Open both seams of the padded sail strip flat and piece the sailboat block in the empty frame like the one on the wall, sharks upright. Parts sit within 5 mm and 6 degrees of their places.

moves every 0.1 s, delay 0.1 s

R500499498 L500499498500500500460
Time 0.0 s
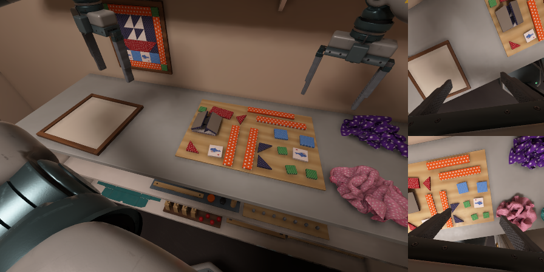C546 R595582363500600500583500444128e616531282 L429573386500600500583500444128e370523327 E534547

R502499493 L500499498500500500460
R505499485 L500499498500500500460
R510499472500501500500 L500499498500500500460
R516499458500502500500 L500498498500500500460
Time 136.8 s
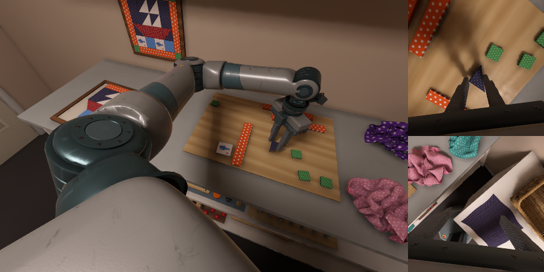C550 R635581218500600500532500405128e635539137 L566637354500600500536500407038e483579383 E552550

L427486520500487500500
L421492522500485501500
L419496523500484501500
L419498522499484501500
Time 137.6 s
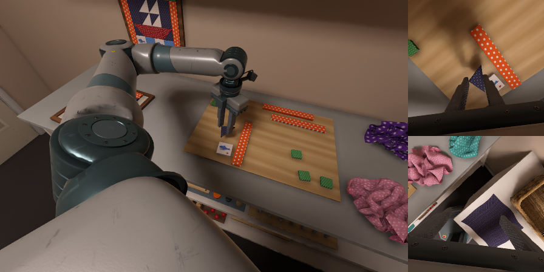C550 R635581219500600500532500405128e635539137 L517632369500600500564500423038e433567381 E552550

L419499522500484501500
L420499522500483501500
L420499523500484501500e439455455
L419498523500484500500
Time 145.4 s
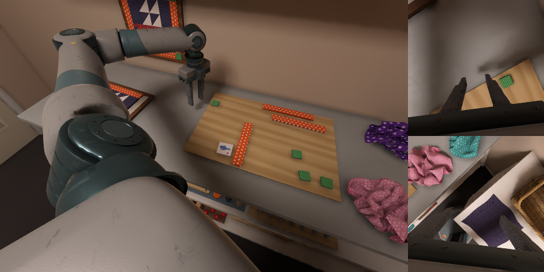C550 R635581219500600500532500405128e635539137 L495632409499600500569501572050e415559374 E552550

L583499494500492500500e574530524
L583499494500492500500
L583499495501492500500
L583499495501492500500
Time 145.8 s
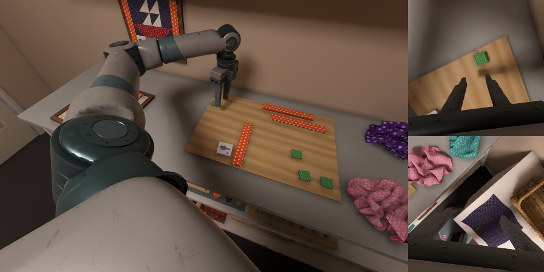C550 R635581219500600500532500405128e635539137 L528632408499600499560501580050e447572384 E552550

L583499495501492500500
L583499495501492499500
L583499495501492499500
L582499495501492499500e585501490
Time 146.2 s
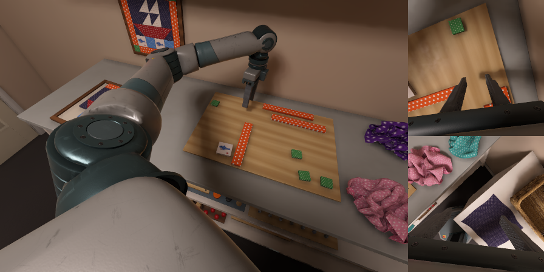C550 R635581218500600500532500405128e635539137 L553632406499600499553501585050e468576385 E552550

L581499495501492500500e586495485
L579499495501492499500
L571500496501492499500
L560501497501492499500
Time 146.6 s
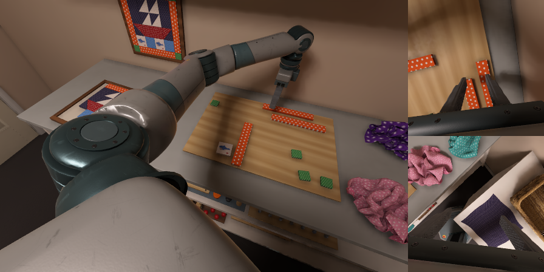C550 R635581218500600500532500405128e635539137 L584632404499600499544501590050e504574378 E552550

L543504498501493499500
L528507499
L514508501501498499500
L505507501
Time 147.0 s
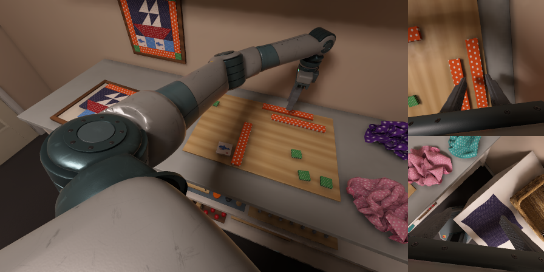C550 R635581218500600500532500405128e634539137 L597634404499600499538501593050e518573372 E552550

L500504501
L498502500
L498501500
hold
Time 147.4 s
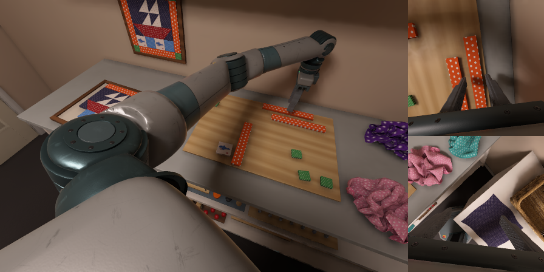C550 R635581218500600500532500405128e635539137 L597635404500600500538500593050e519573372 E552550

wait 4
L498499500
L497499500
hold
hold
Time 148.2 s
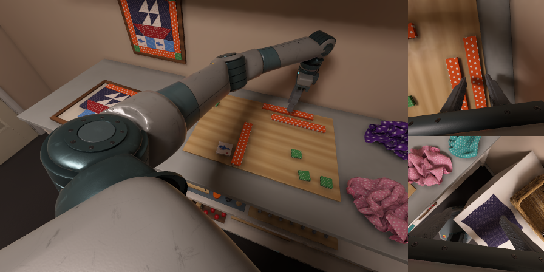C550 R635581218500600500532500405128e635539137 L597635404500600500538500593050e518574372 E552550

hold
L498506500500499500500
L498512501
L499516500500499500500
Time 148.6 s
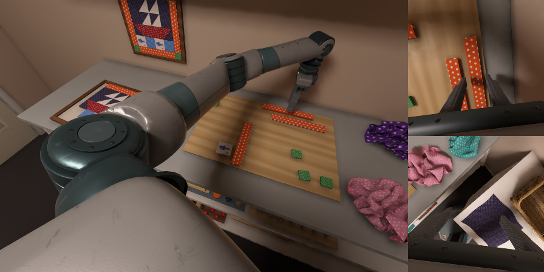C550 R635581218500600500532500405128e635539137 L597637404500600500537500593050e518574372 E552550

L499514500
L499511499
L498507500
L499504500
